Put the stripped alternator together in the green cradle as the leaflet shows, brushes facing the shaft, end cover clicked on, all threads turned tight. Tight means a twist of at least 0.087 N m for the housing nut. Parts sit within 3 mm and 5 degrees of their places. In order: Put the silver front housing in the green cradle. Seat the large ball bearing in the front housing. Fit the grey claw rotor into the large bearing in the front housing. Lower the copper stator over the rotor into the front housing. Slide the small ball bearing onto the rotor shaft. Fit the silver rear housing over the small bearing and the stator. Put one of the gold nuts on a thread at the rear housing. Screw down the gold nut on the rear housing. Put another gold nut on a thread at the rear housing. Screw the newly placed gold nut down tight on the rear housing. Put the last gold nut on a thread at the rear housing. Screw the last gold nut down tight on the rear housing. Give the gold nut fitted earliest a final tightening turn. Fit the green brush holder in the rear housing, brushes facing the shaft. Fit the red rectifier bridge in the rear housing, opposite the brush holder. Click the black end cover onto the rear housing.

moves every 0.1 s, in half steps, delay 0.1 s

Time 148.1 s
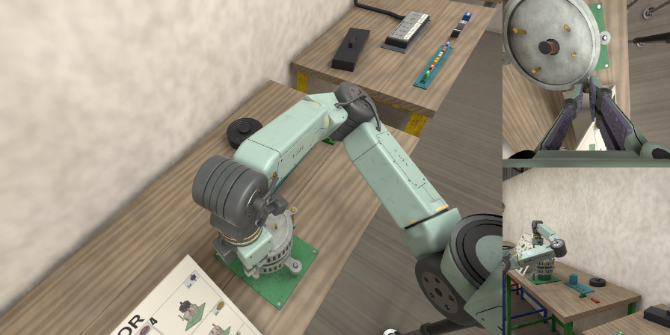C553 R489631297500600500560500420009e540603363

R501500502500612500500e541440495
R501500502500618500500
R501500502500616500500
R500500500500616500500e521468492
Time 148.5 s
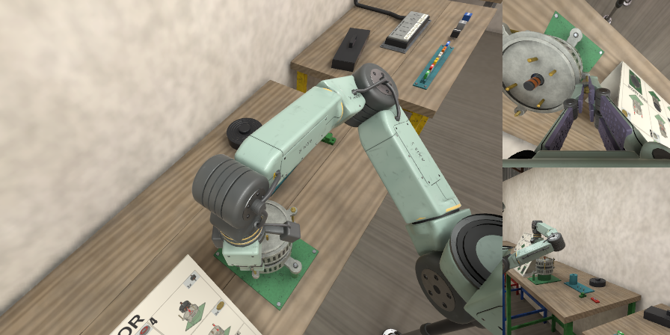C553 R489631297500600500485500401007e547592362

R500500500500616500500e504496499
R502500499500616500500e498504501
R502500499501616502500e501500502
R502500499500610503510e501502502
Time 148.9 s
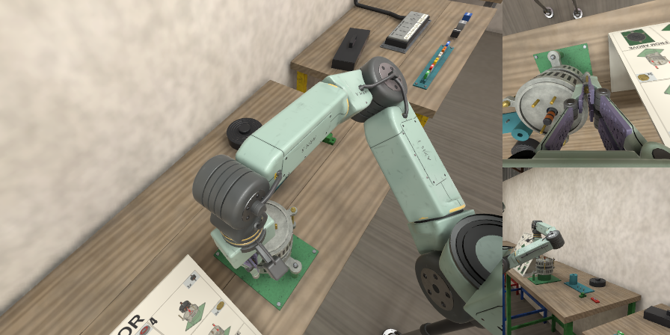C553 R489631297500600500417501445006e550589361

R500500500498570501500
R500500500500520500500
R500496500500458500500
R498494501500410500500
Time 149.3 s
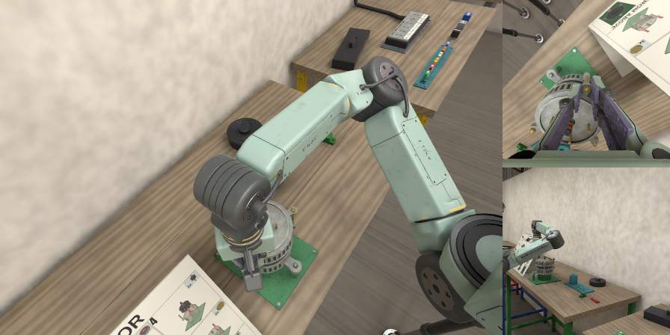C553 R489631297500600500402500482016e550588361

R498494501500388500500e463554510
R498498501500384500500e478530504
R500502500500384500500e497504500
R500502500502384499500e497502500
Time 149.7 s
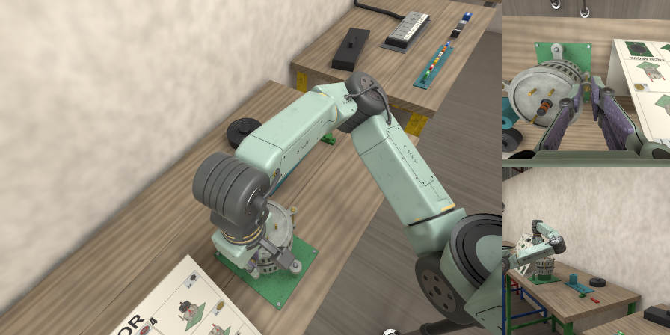C553 R489630297500600500447500415016e544597362

R500502500502384499500e494504499
R497504500500382500500e498504501
R497506500500382500500e491514502
R498506501500390500484
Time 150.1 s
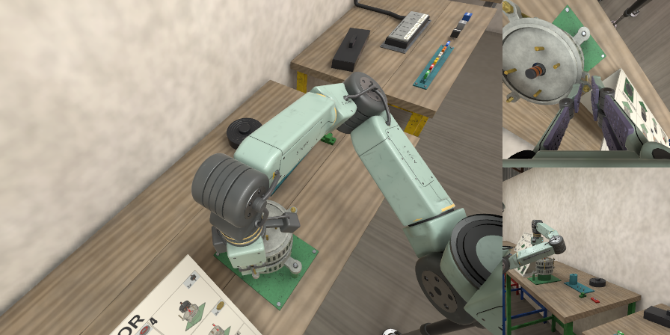C553 R489630297500600500527500404016e544597362

R498506501500430500500
R500504503500480500500
R500502500500542500500
R498500501500590500500
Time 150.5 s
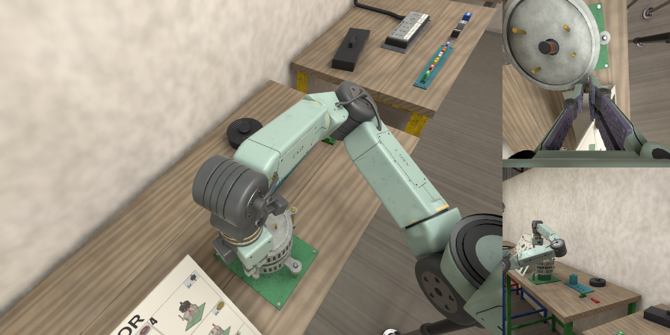C553 R489631297500600500560500420008e541603363

R501500502500612500500e540440493
R501500502500618500500
R501500502500618500500e532452489
R500500500500616500500e515476494
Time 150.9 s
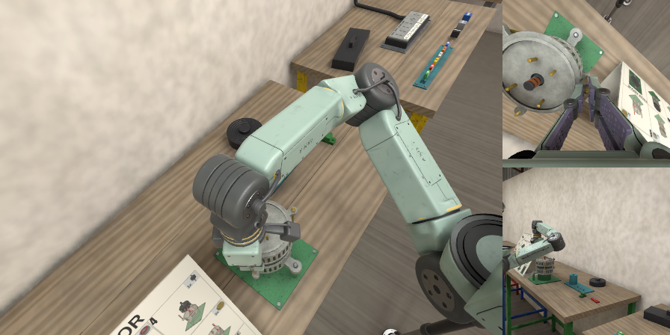C553 R489631297500600500485500401007e548592362

R500500500500616500500e506492498
R502500499500616500500e500504503
R502500499500616500500e497506502
R502500499498606501510e504498499
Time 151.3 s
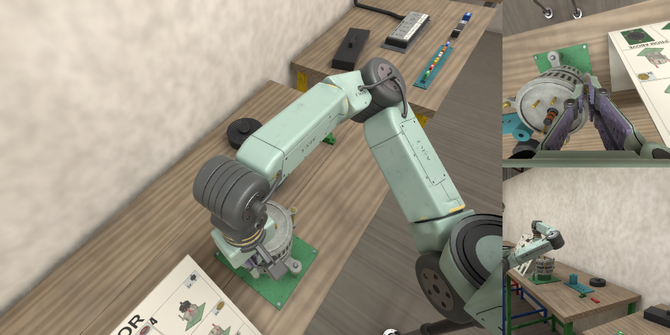C553 R489631297500600500416501445006e550589361

R500500500500570503500
R500500500500520500500
R498496501500458500500
R498492501500410500500
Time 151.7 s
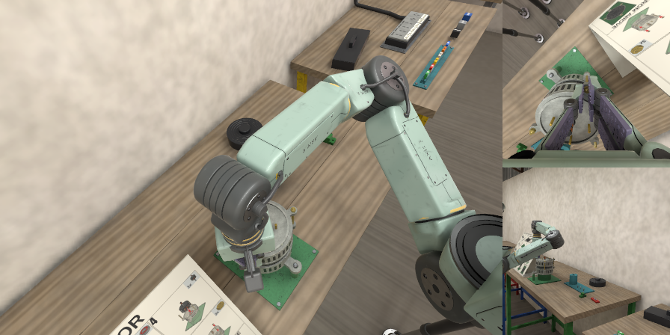C553 R489631297500600500402500479006e550588360

R498492501500388500500
R500496500500384500500e478534507
R499502498500386500500e493508500
R500502500502382499500e499498498
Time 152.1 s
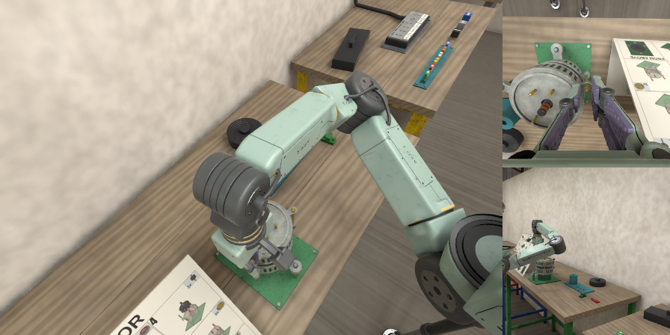C553 R489630297499600500447500415016e544597362

R500504500502384499500e497502500
R498504501500384500500e498504501
R498506501500384500500e492514503
R498506501500394500500
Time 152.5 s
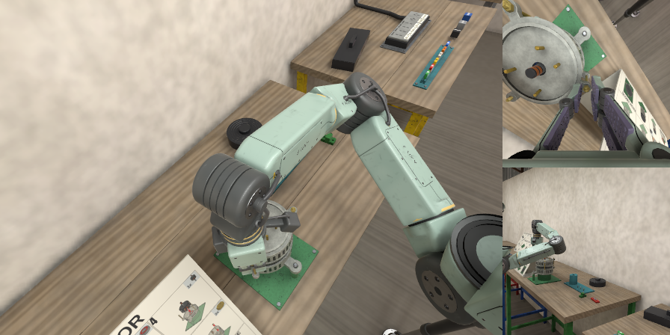C553 R489630297500600500528500404016e544598362

R497504500500432500500
R500502500500472500500
hold
hold
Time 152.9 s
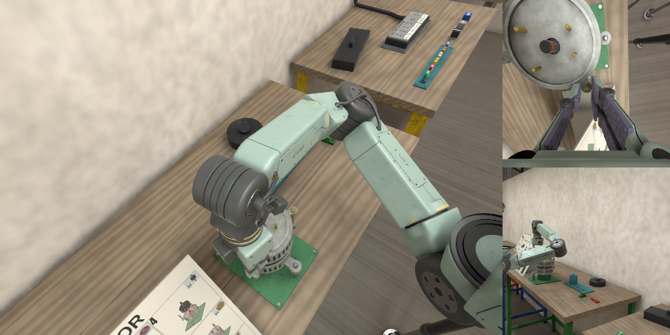C553 R489631297500600500564500423016e541603363

R500502500500500500484
R500502500500508500500
R501502502500548500500e519474498
R501502502500590500500
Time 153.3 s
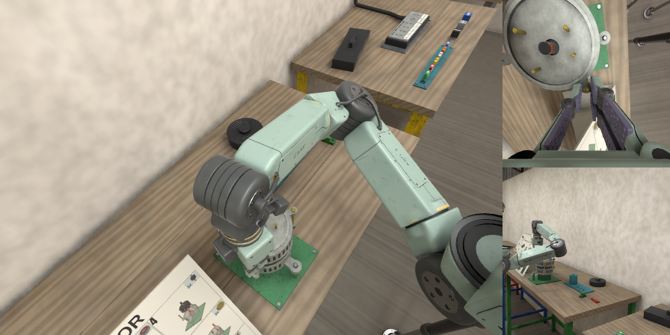C553 R489631297500600500560500420010e541603363

R503500500500612500500
R503500500500616500500e543436488
R503500500500616500500e533452490
R503500500500618500500e518474494
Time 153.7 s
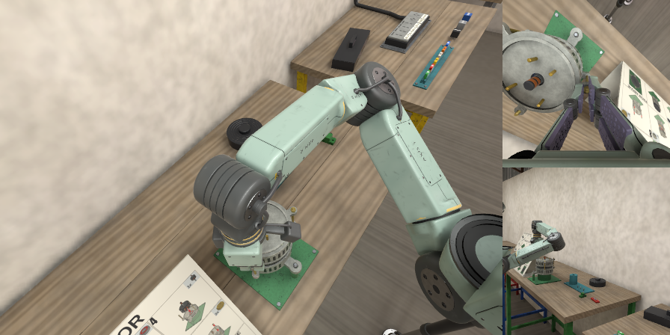C553 R489631297500600500485500401007e548592361

R503500500500616500500e506492498
R503500500500614500500e501502502
R502500499498616501500e498508504
R502500499498610501510e503498500
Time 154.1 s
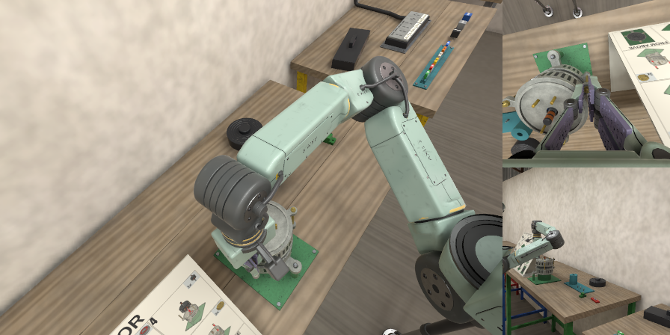C553 R489631297500600501417500444006e550588361

R502500499498572501500
R503500500500518500500
R500496500500458500500
R497494500499412498500
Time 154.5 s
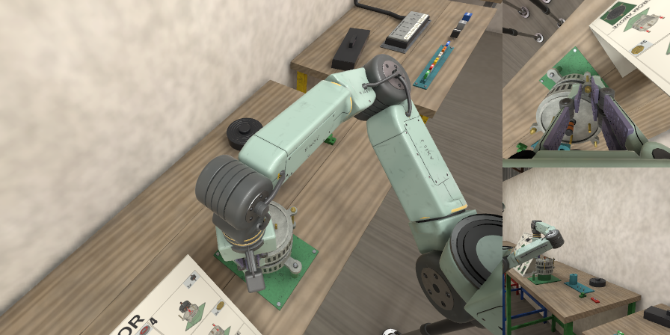C553 R490631297500600501402500478017e551588360

R497494500499388498500
R498498501500384500500e476534505
R498500501500384500500e496506501
R500502500500384500500e497504500
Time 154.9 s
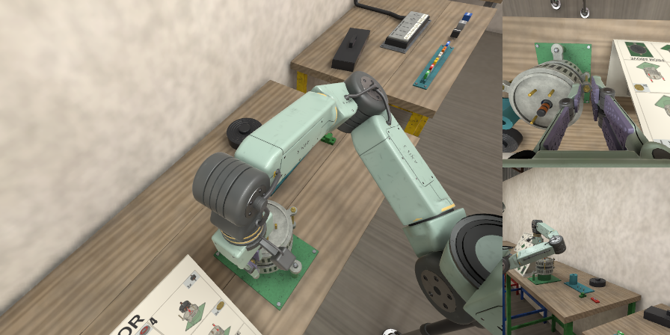C553 R489630297500600500447500415016e544597362

R500504500500384500500e496506501
R500504500500382500500e491512502
R498504501501384502500e494510502
R498506501500394500500
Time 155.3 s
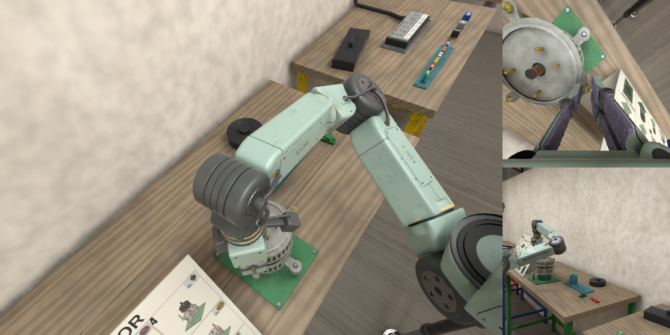C553 R489630297500600500527500404016e544598363

R498504501500430500500e486522501
R500504500500472500500
hold
hold
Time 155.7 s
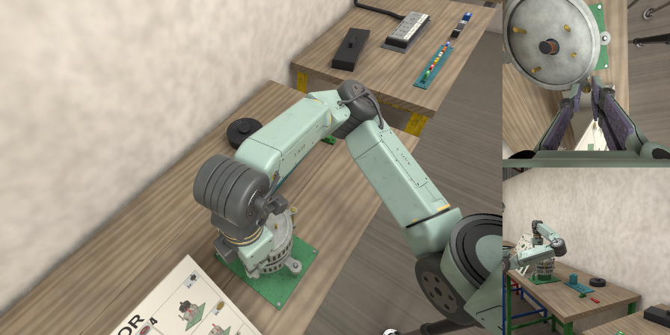C553 R489631297500600500564500423016e542602363

R498502501500500500484
R498502501500506500500
R500502500500532500500
R500502500500560500500
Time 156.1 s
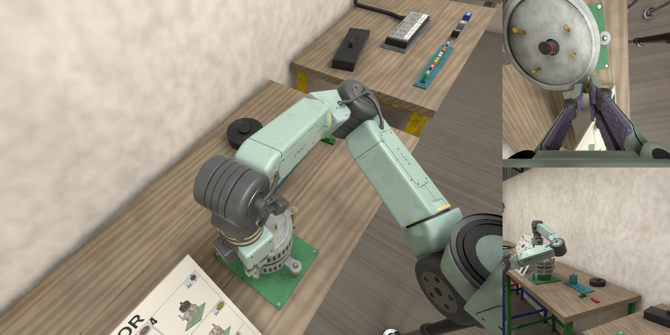C553 R489631297500600500563500422010e542602363

R503500500500574500500
R503500500500572500500
R503500500499546498500
hold
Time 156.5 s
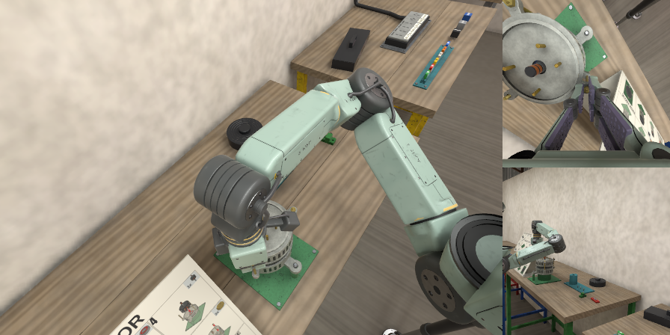C553 R489631297499600500517501401007e546595362

hold
R502500499500500500500
R502500499500504500500
R502500499500530500500e514478495
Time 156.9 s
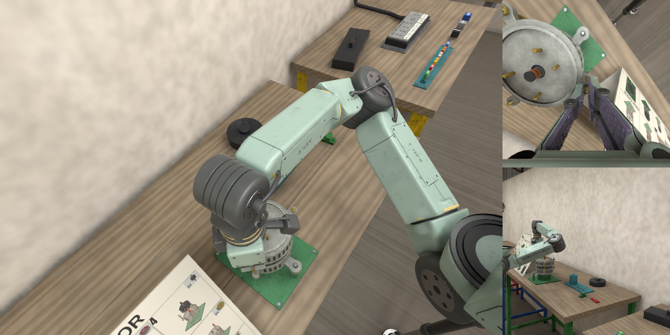C553 R489631297500600500513500401006e547594362

R503500500500558500500
R503500500500574500500e518476494
R503500500500572500500e506494498
R503500500500548500500
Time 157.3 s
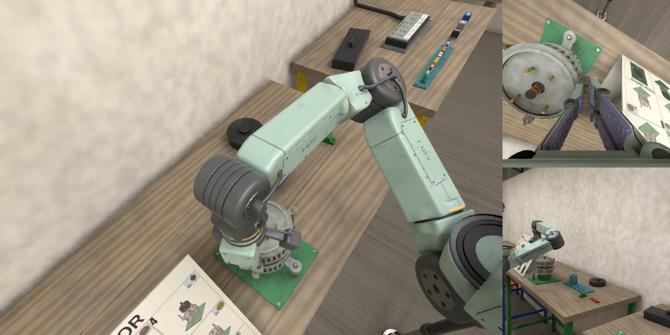C553 R489631297500600500472500404006e550589361

hold
hold
hold
R502500499500530500500e497504502
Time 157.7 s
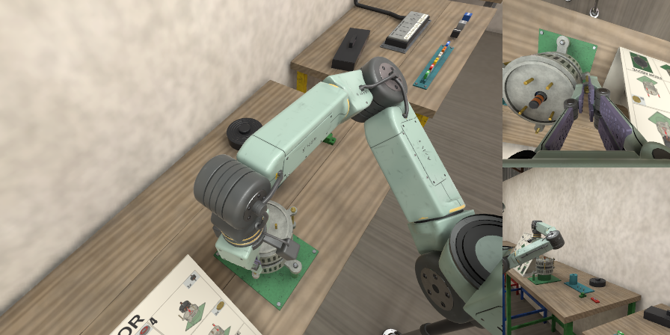C553 R489631297500600500459500409006e550589361

R502500499500562500500e498502501
R502500499500578500500e500504503
R503500500498574501500e501504502
R503500500498548501500
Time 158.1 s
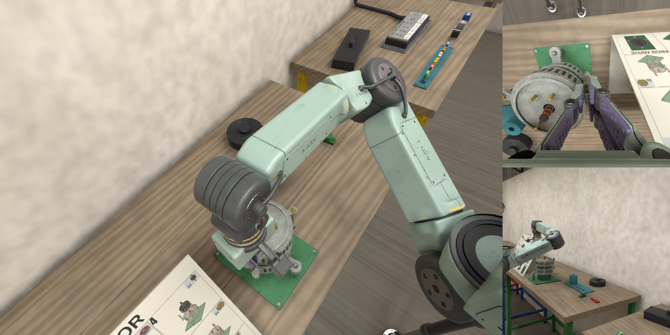C553 R489631297500600501426500433006e550589361

hold
hold
hold
R502500499500524500500e500500500
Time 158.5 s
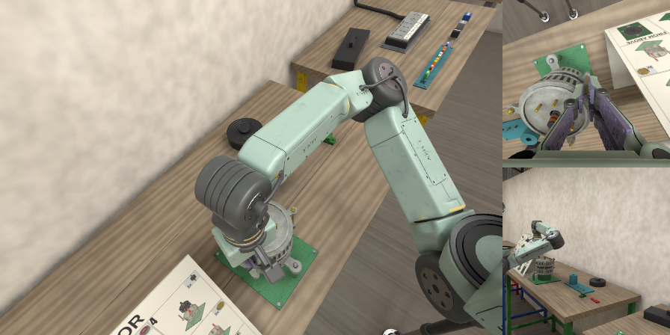C553 R489631297500600500417500445006e550589361

R502500499499546498500e494508502
R502500499499556498500
R502500499498554501500e503500500
R502500499498536501500
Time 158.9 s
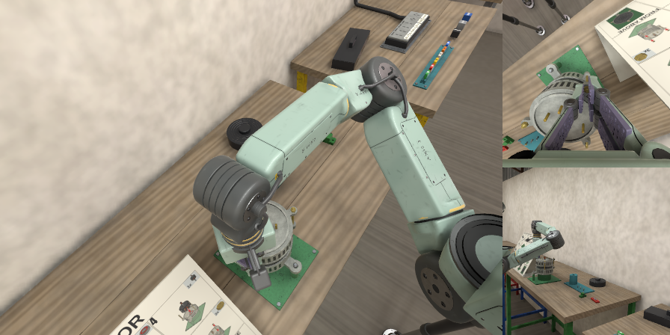C553 R489631297500600501404500473006e550589361

hold
hold
R503500500500500500510
hold
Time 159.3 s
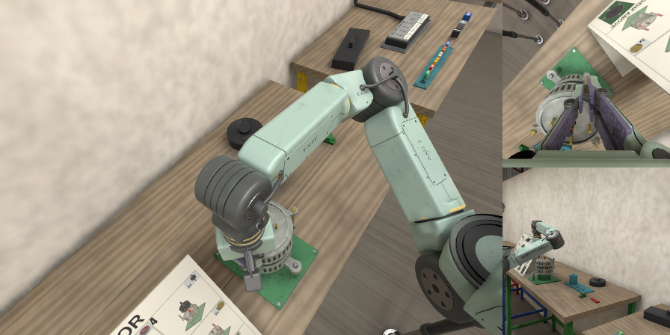C553 R489631297500600500401500484006e550589361

R502500499500490500500
R499496498500452500500
R497494500500410500500
R497496502500388500500e462554509
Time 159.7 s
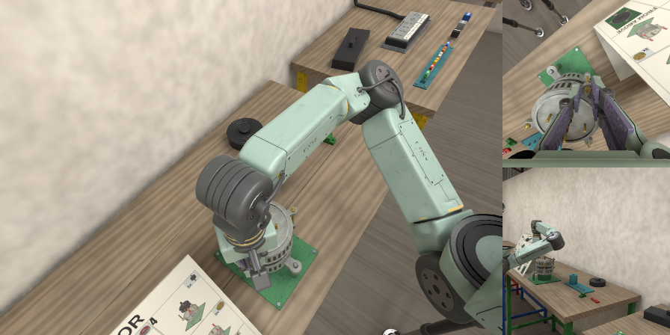C553 R490630296499600500407500462016e549591361

R498498501502384499500e478530504
R498500501502386499500e494502499
R500502500502384499500e502494499
R500502500500384500500e498504501
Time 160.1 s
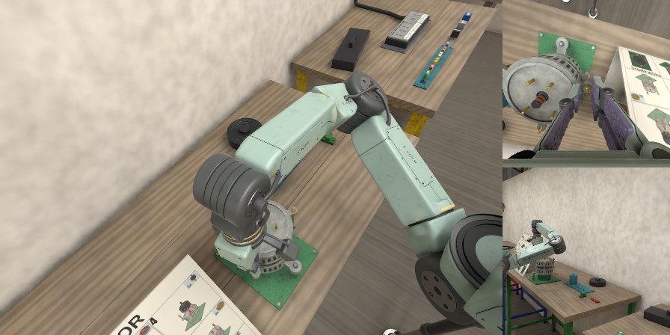C553 R489630297500600500465500406016e544597362

R500504500500384500500e498506501
R498506501500384500500e487522502
R498506501500390500500
R497506500500430500500
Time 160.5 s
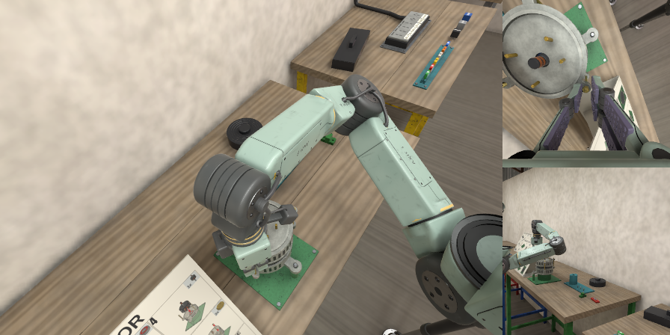C553 R489630297500600500547500412016e543599363

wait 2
R500500500500500500500
hold
R500500500500500500484
R498502501500496500500e507490500
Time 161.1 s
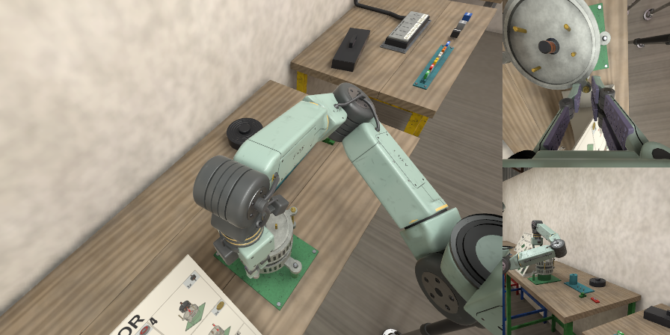C553 R489631297500600500564500423016e540604363

R497502502e513484500
R500502503500524500500e517476500
R501500502500556500500
R501500502500574500500
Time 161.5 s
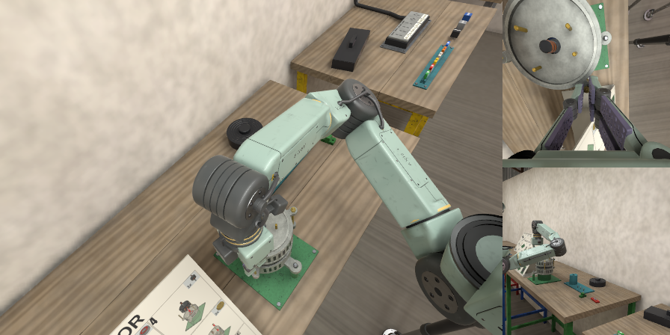C553 R489631297500600500561500421008e542601363

R501500502500572500500
R501500502500546500500
R501500502500518500500
hold
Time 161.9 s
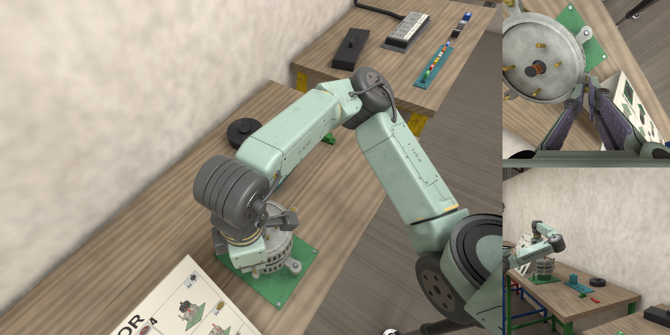C553 R489631297500600500520500402007e546594362

hold
R500500500500524500500
R501500502500546500500e520470493
R501500502500556500500
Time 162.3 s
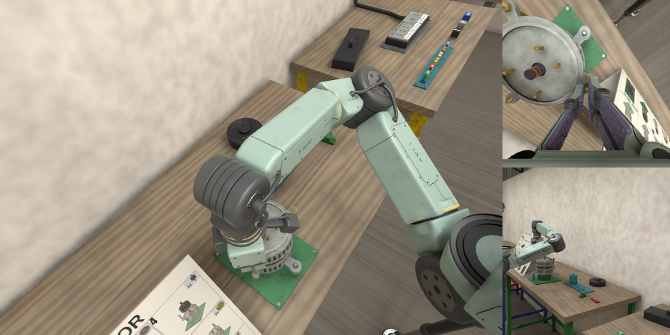C553 R489631297500600500512500401006e547593362

R501500502500556500500e514480495
R501500502500536500500
hold
hold
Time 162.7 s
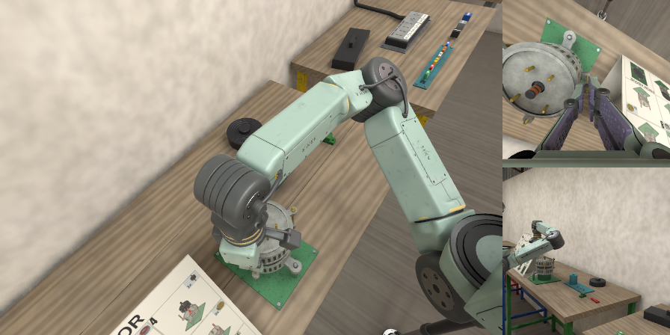C553 R489631297500600500478500402006e550589361

hold
R500500500500502500510
R500500500500502500508
hold
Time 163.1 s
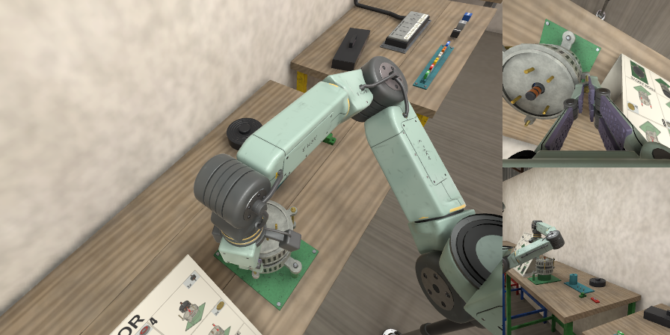C553 R489631297500600500476500403009e550589361

hold
R501496502500500500506
R501482502
R501474502
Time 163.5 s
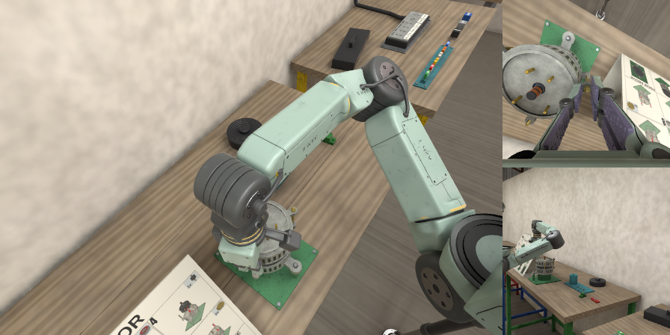C553 R489630297500600500476500403018e550588361

R500474500
R504474512500508500500
R513470538500524500500
R525474566500540500500
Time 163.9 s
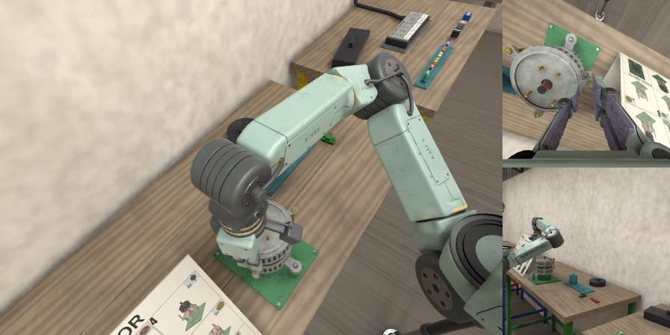C553 R490624299499600500472500404020e551587360

R532486586500550500500
R533496595500554500500
R535500601500556500500
R536500598502556499500
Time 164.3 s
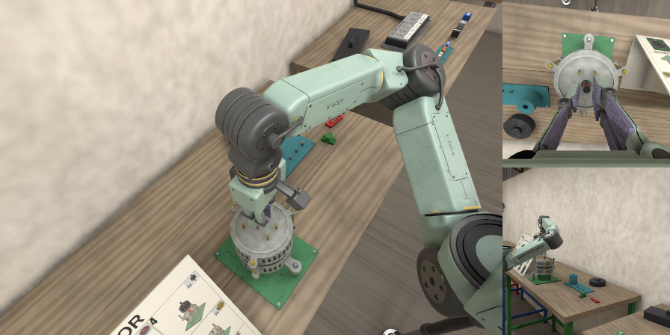C553 R496622317499600500439499420020e567586364

R536500598502556499500e581500502
R535500601500556500500e578498497
R536500598500554500500
R535500596500554500500
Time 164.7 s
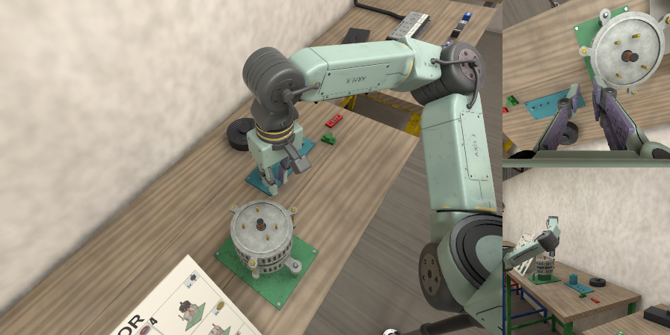C553 R504621338499600500413499451020e584587365

R535500596502554499500
R535500601502556499500
R535500601502556499500
R537502600500556500500e538494487
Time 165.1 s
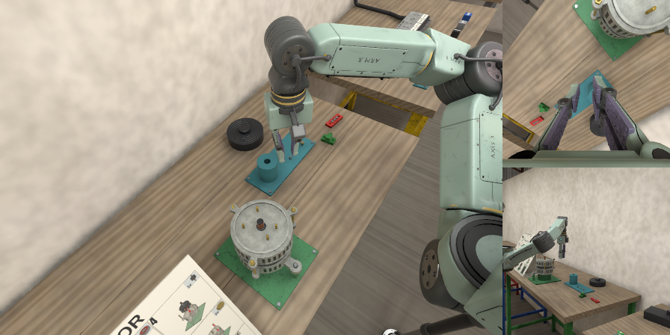C553 R511621359500600500401500489020e596588364

R536502598500556500500e532492486
R535510596502558499500
R532524593502560499500
R529544586503562500500
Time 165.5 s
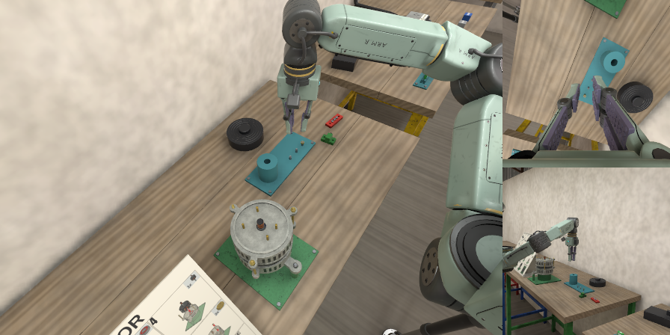C553 R519623379500600499405500531020e603587361

R526562575503564500500
R523578560500562500500
R517588550500558500500
R515594544503556500500e514552519
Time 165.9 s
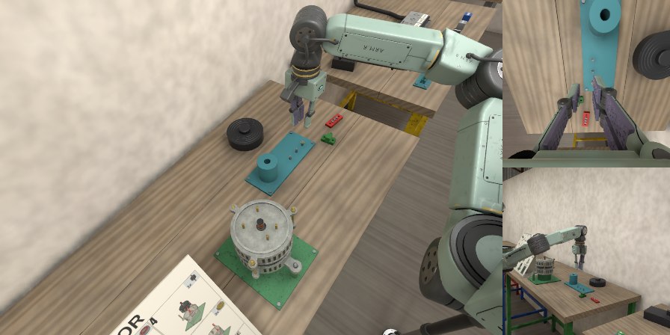C553 R524637394500600499429501570020e607590362

R514594539503554500500e513558520
R512586536501548502500
R509564528500538500500
R506538518500524500500
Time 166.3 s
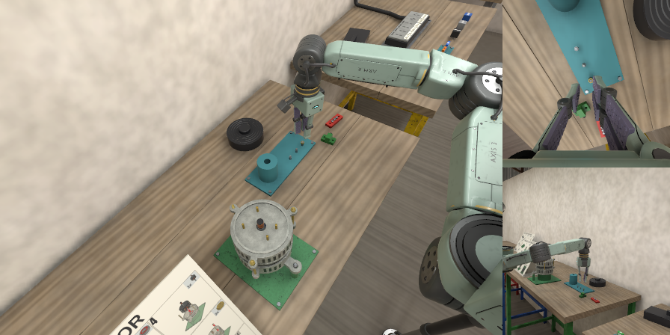C553 R527656403500600500459500591020e609600365

hold
hold
hold
hold
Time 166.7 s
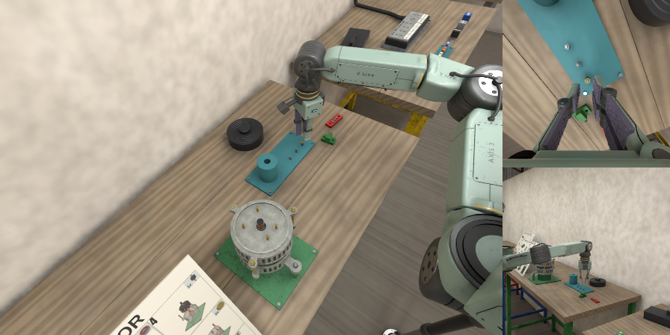C553 R528659404500600500465500594020e609602366

R497520500502498499500
R496540501502496499500
R497546500
R497536500501498502500
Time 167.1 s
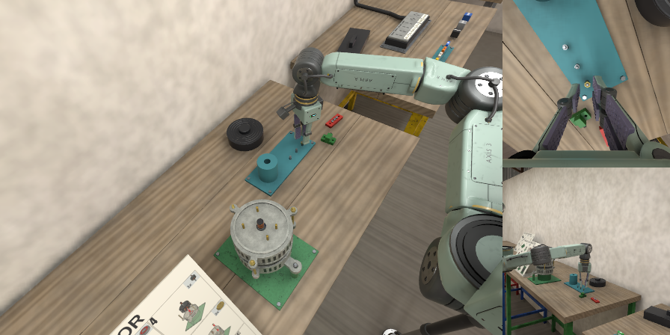C553 R527664404501600500464500593020e609604367

R500520500
R500506500
R500500500
R500500500500500500487
hold
